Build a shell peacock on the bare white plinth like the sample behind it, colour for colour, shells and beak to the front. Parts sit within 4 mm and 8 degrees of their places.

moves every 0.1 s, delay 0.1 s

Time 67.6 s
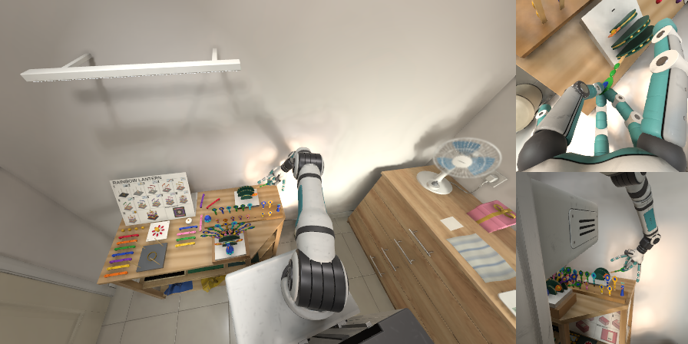C548 R523733438444583492486499599002t500492647i599468640m506507647r493507647l401468640e549618362

R499508502500500503500
hold
hold
hold
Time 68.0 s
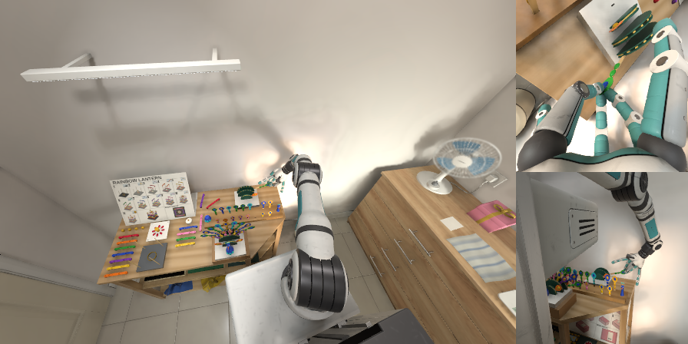C548 R522737439440580492485499599002t500492647i599468640m506507647r493507647l401468640e550627362

hold
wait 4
R499499499
hold
hold
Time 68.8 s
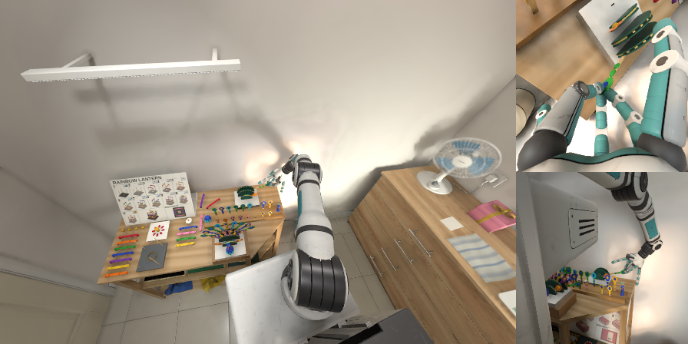C548 R522737439440580492486499599002t500492647i599468640m506507647r493507647l401468640e550627362

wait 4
R499499498499501499500
R498499498498502498500
R497499498498502497500
R496499498498501497500
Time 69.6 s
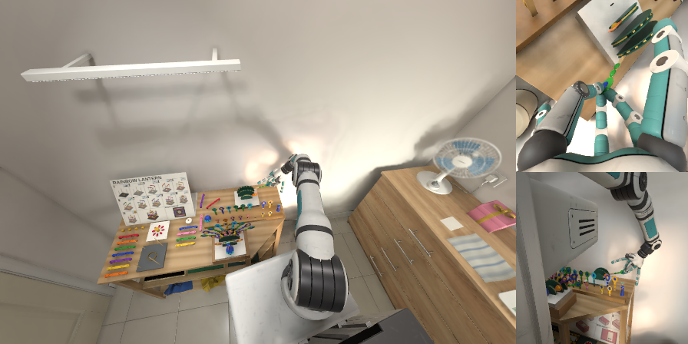C548 R522737439442581492487501599002t500492647i599468640m506507647r493507647l401468640e549627362

R494500498
R493501498
R495501498
hold
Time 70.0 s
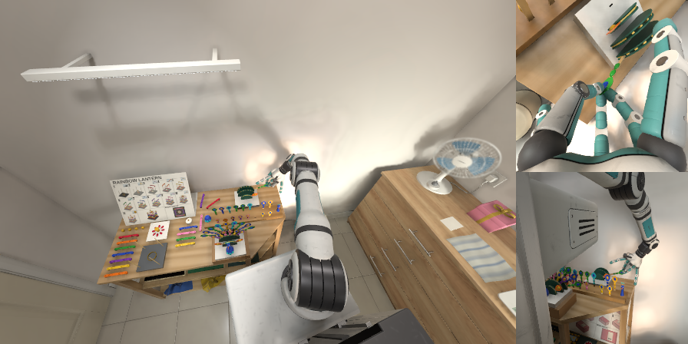C548 R519738438443582491488503599002t500492647i599468640m506507647r493507647l401468640e547626362

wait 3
R496500498
R492501498
R490502498
R491502498
